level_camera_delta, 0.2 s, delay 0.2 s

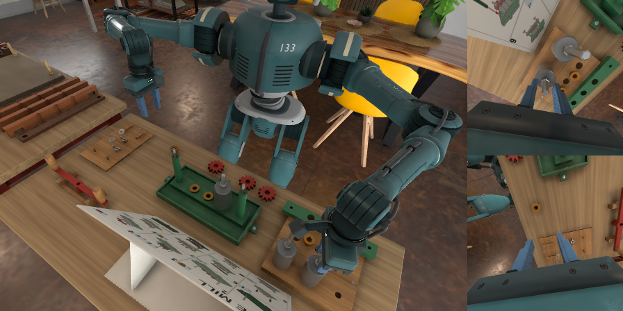R -241 487 671, 0 100 0, -53 0 -85, 46. L 216 536 220, 0 100 0, 22 0 98, 30. Base. Camera 1475, 3 72 70, 100 -5 0

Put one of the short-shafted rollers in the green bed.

R500500500 L500521500500500500500 B500500500
